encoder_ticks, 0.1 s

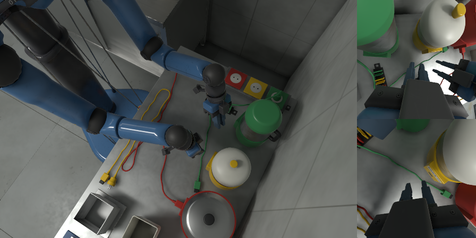R joints -15 22 88 8 -91 -44, 607 -44 99, 27 22 -94, 85 -51 13, 28. L joints -9 25 94 15 -94 -5, 637 64 170, 36 -33 -87, -37 -91 19, 13. Torso joints 711. Base. Camera 701 -285 1174, -20 27 -94, 86 51 -4
1880,2300,3048,2141,1009,1545,28,1942,2333,3119,2221,981,1986,13,711,0,0,2048

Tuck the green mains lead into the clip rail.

1825,2366,2944,2145,987,1434,28,1997,2305,3125,2223,936,1975,17,711,0,0,2048
